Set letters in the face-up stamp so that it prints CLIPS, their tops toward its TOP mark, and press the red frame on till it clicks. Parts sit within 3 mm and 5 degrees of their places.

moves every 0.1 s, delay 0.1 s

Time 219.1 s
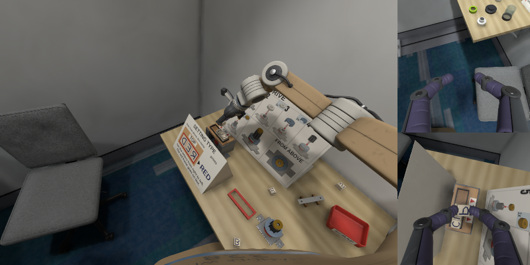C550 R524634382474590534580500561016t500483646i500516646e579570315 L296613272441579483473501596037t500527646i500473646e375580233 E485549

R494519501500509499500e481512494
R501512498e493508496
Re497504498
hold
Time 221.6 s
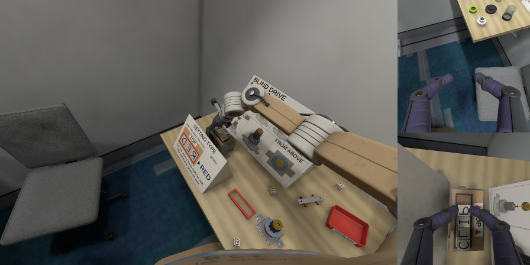C550 R520647384485590540586492550016t500483646i500516646e568579311 L296613272441579483473501596037t500527646i500473646e375580233 E485549

R504502498497500505500
R503500498499500503500
R502500498
hold
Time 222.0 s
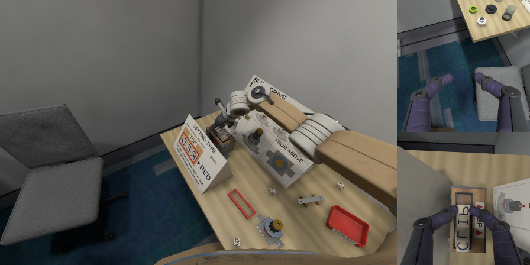C550 R521648383478591536587501550016t500483646i500516646e569579311 L296613272441579483473501596037t500527646i500473646e375580233 E485549

hold
Rt500506498i500490497
R502499498t500499500i500499500
Rt500498500i500502500
Rt500496500i500504500
Rt500491500i500510500
Rt500491500i500512500
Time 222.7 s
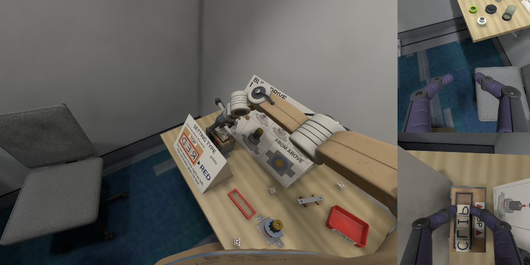C550 R521648383478591536587501550024t500478646i500519646e569579311 L296613272441579483473501596037t500527646i500473646e375580233 E485549

Rt500494500i500513500
Ri500505500
R501497499i500500501
R501496499i500498500
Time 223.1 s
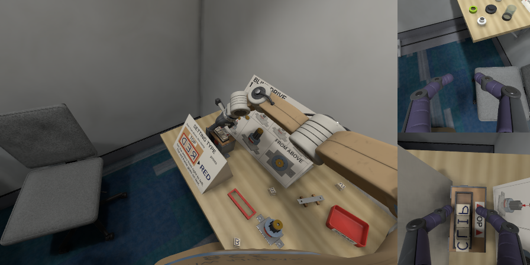C550 R521648383478591536587501550041t500472646i500529646e569579311 L296613272441579483473501596037t500527646i500473646e375580233 E485549

R501493499i500498500
R501487499
R506481495502501500500
R516474489505502500500e520514489
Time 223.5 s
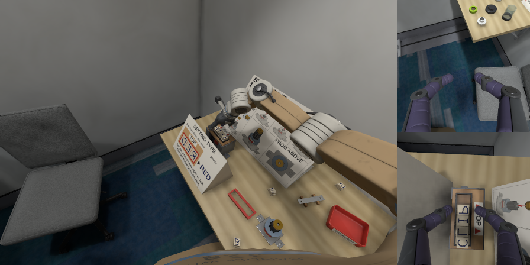C550 R521644383478590537587500550039t500472646i500528646e569578311 L296613272441579483473501596037t500527646i500473646e375580233 E485549

R529476480509505499500e528530474
R541485470512509498500e531543456
R547493461512511498500e528546443
R549499455510513498500e522542436
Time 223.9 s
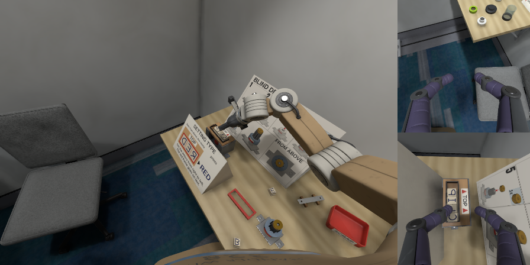C550 R535636374484584551591492541038t500472646i500527646e581590300 L296613272441579483473501596037t500527646i500473646e375580233 E485549

R545503454506514498500e516533435
R544506453503515498500e516523436
R543506453501515498500e520513440
R543506452500515498500e527503448
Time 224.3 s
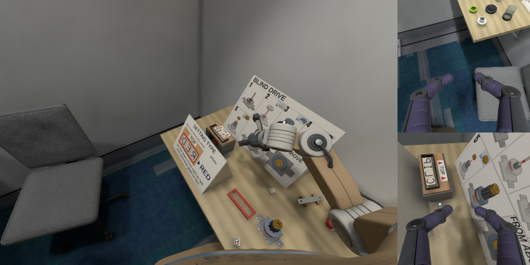C549 R554638355497580560597487521038t500472646i500527646e589605272 L296613272441579483473501596037t500527646i500473646e375580233 E485549

R543505453499516498500e531494457
R543505455497517499500e528491460
R544505456496519499500e521489463
R546506457496520499500e516489464
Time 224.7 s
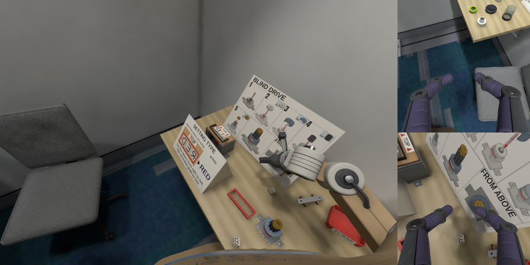C549 R572640336512582556599486498038t500472646i500527646e600605251 L296613272441579483473501596037t500527646i500473646e375580234 E485549

R548507461496520499500
R551508465496522499500
R555509471497524499500
R558511478499526499500e520482487
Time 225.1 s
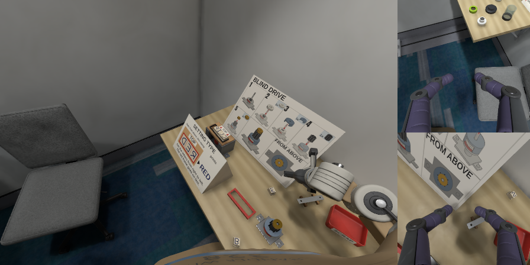C549 R596644319531584544592485465038t500472646i500527646e606599233 L296613273441579483473501596037t500527646i500473646e375580234 E485549

R559512488501527499500e527480499
R561513498503529498500e522485508
R561515507506530499500e513495516
R560515515510531499500e506502523
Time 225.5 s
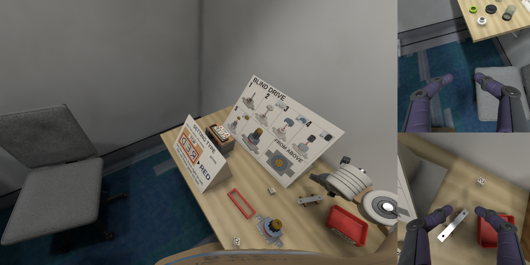C549 R619650316546583532574485434038t500472646i500527646e612594232 L296613273441579483473501596037t500527646i500473646e375580234 E485549

R555514517511530498500e499508527
R549513516511528498500e493511530
R536514513509520498500e491510526
R520517507506511498500e489509518
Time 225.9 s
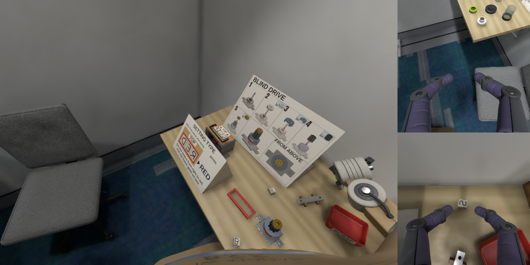C549 R641656323558579522540497408038t500472646i500527646e610598242 L296613272441579483473501596037t500527646i500473646e375580234 E485549

R508514502503505498500e491507510
R502507500e496503505
Re500500502
hold
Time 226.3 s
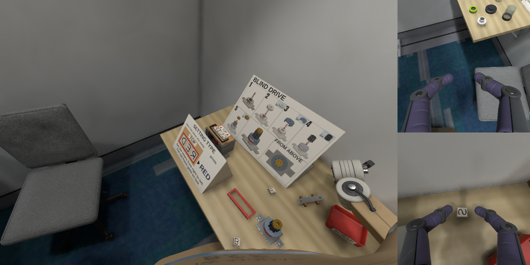C549 R644661324561577521533500406038t500472646i500527646e606601247 L296613272441579483473501596037t500527646i500473646e375580234 E485549

hold
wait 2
R500499501
hold
hold
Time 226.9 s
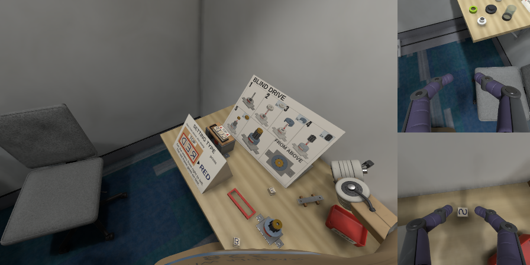C549 R644661325561577521533500406038t500472646i500527646e606601247 L296613272441579483473501596037t500527646i500473646e375580234 E485549

hold
R502507499t500502500i500497500
R502514500t500506499i500490498e486508503
R501514500501499501500t500503499i500496499
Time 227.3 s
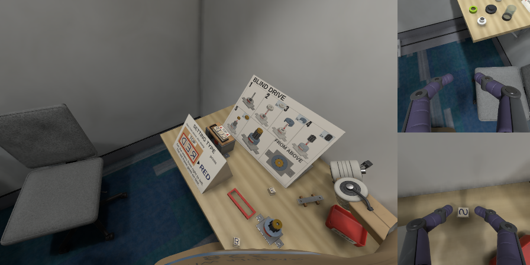C549 R644663325561577521534500406036t500473646i500526646e606601248 L296613272441579483473501596037t500527646i500473646e375580234 E485549

R500512500t500500501i500501500
R501509499500500500500t500498501i500504501
R501506499
R500503499
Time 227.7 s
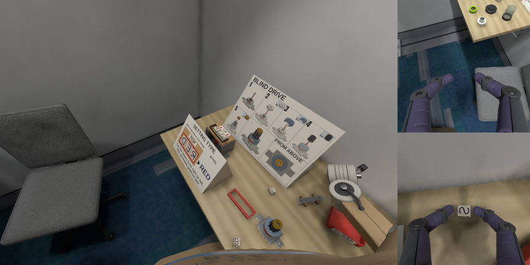C549 R645668325560577522534500406034t500474646i500525646e601604249 L296613272441579483473501596037t500527646i500473646e375580234 E485549

hold
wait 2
R501499499t500506500i500496500
hold
Ri500496500
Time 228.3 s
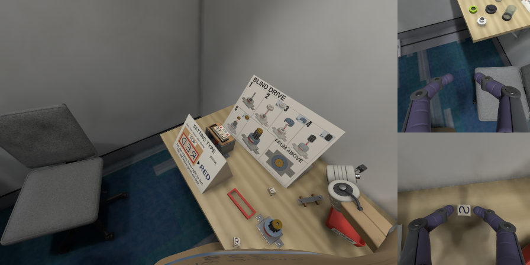C549 R644669325560577522534500406033t500475646i500525646e601604249 L296613272441579483473501596037t500527646i500473646e375580234 E485549

Rt500506500i500496500
Rt500505500i500496500
Rt500505500i500496500
Rt500501500i500500501
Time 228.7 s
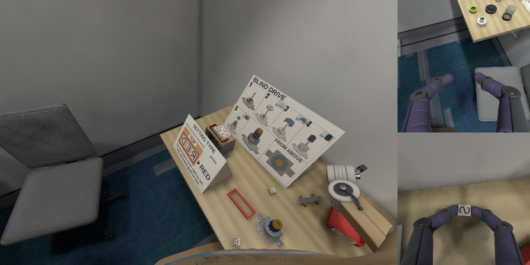C549 R644669325560577522534500406020t500483646i500520646e601604249 L296613272441579483473501596037t500527646i500473646e375580234 E485549

Rt500505498i500493498
Rt500510495i500485494
Rt500513494i500480491
R500493499i500481492
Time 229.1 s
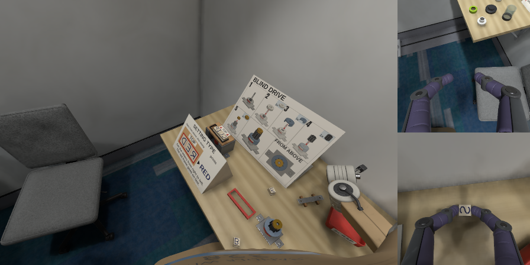C549 R644669325560577522534500406017t500485646i500519647e601604249 L296613272441579483473501596037t500527646i500473646e375580234 E485549

R498483499500499500500t500513495
R490475495498495502500i500481493
R476473488495489504500
R464475483493483505500
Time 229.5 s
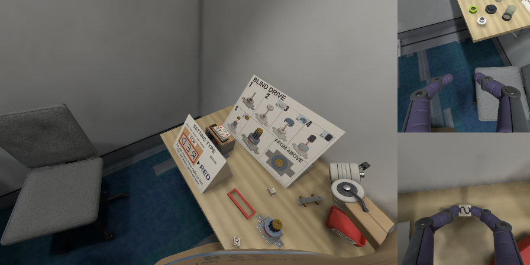C549 R642663324559578523537499407016t500485646i500518646e603603246 L296613272441579483473501596037t500527646i500473646e375580234 E485549

R456477481492479505500
R451478482492477505500
R449478485493477506500
R449478492495477506500
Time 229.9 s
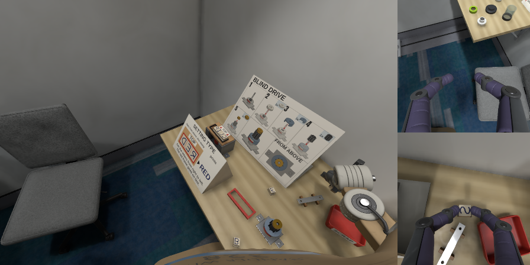C549 R623653317545584529563494422016t500485645i500518646e602601233 L296613272441579483473501596037t500527646i500473646e375580234 E485549

R447479499497477505500e462513491
R447480508499477505500e463514502
R449482516500478505500e466514513
R451485525501480505500e470514522
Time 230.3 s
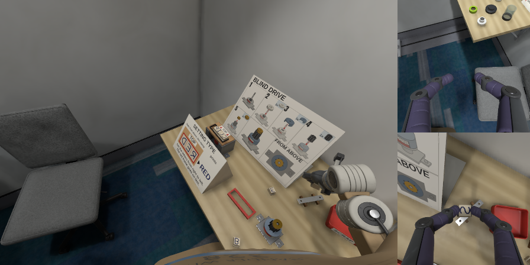C549 R601644317528588538585496448016t500485645i500518646e589605229 L296613273441579483473501596037t500527646i500473646e375580234 E485549

R453487531503481504500e474513528
R455488535504481503500e475511531
R458489537504482503500
R459490539504483502500
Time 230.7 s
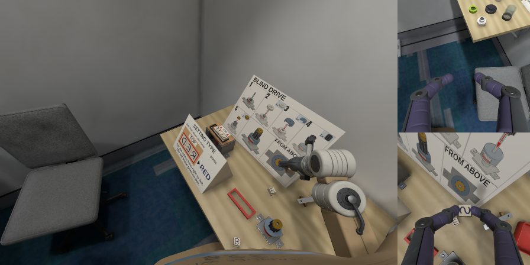C549 R580638329511588546597501474016t500485645i500518646e579610239 L296613273441579483473501596037t500527646i500473646e375580234 E485549

R460491540505484502500
R462491540505485501500
R462491541505485501500
R462492542505485501500
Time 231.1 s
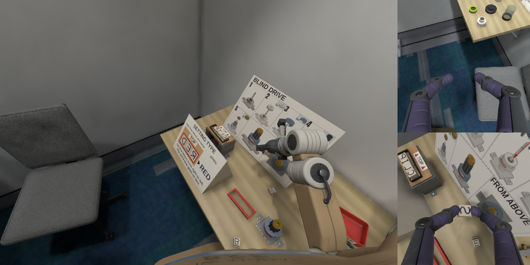C549 R562635347497585552600504498016t500485645i500518646e569612254 L296613272441579483473501596037t500527646i500473646e375580234 E485549

R462494542505485501500
R463496540505486500500
R462497540505486500500
R461499539505486501500
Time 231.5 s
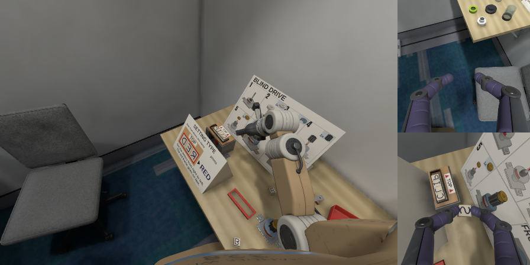C549 R545632366485582555598503521016t500485645i500518646e558609270 L296613272441579483473501596037t500527646i500473646e375580233 E485549

R460503538505485501500
R461507534505486501500
R466511528504488501500e494484527
R476515519503491500500
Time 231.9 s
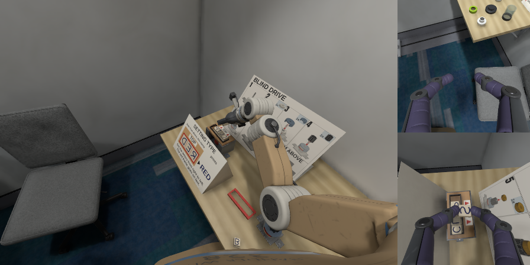C549 R526634382473578556591502542016t500485645i500518646e550602283 L296613272441579483473501596037t500527646i500473646e375580233 E485549

R487517510502495501500
R495514503501498501500
hold
R502501499
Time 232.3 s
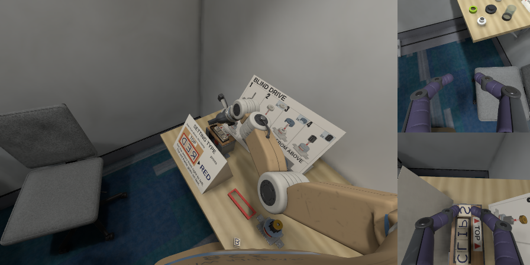C550 R518640388468577555587501550016t500485645i500518646e550598288 L296613272441579483473501596037t500527646i500473646e375580233 E485549

hold
hold
hold
Rt500512496i500480492
R502499498
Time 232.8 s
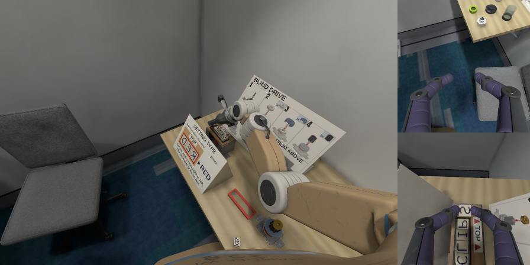C550 R518641388468577555587501550016t500485646i500518646e550598289 L296613272441579483473501596037t500527646i500473646e375580233 E485549

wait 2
R502498499
hold
R501500499501500500500
R500505499503500497500
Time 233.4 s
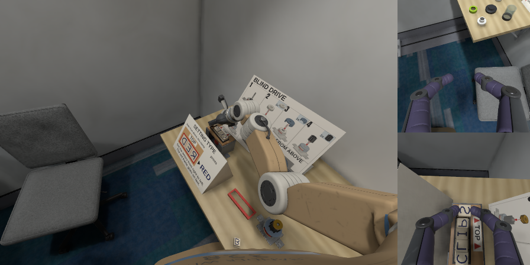C550 R519641388468577555587501550016t500485646i500518646e550599288 L296613272441579483473501596037t500527646i500473646e375580233 E485549

R499509498504499493500
R500509497505500492500
R500507497504500494500
R500505497502500497500
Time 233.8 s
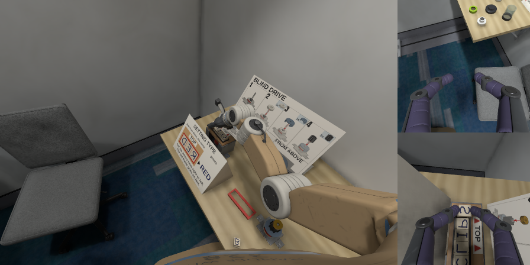C550 R518644388473576559586491550016t500485646i500518646e552600287 L296613272441579483473501596037t500527646i500473646e375580233 E485549

R501503498
R501501499
R500500499
R501501499498500503500
